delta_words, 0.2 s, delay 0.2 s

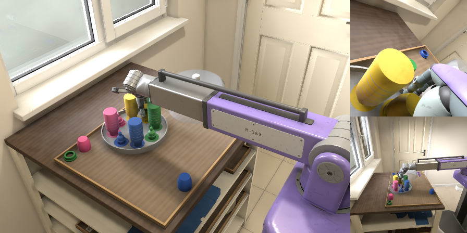R -138 788 1084, 2 100 0, 22 -1 98, 44, tips 15 15 122, 21 72 124, 4 75 123, -12 67 119, -28 69 107. Base. Camera 856, -2 61 79, 100 3 0

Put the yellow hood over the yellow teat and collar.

R down 12 away 1 close 3t500502500i500498500m500500500r500501500l500500500 B500500500
